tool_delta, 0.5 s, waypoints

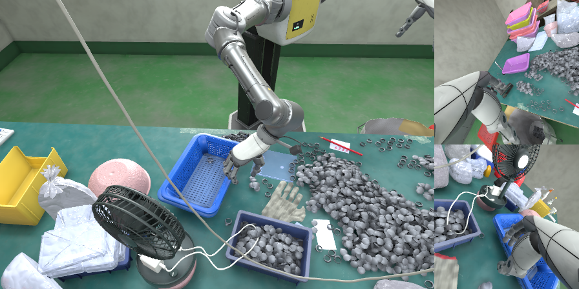R 64 680 498, -1 100 0, -96 0 -27, 43, tips 14 21 134, 25 81 135, 6 81 135, -11 82 131. L 636 438 850, 0 100 0, -65 0 76, 104, tips 9 10 133, 25 -112 135, 6 -113 135, -11 -113 131. Camera 1559, -2 73 68, 100 3 0

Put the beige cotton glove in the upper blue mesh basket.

R521449503500501433498t500501500i500498500m500498500r500498500 L500500500500500500500
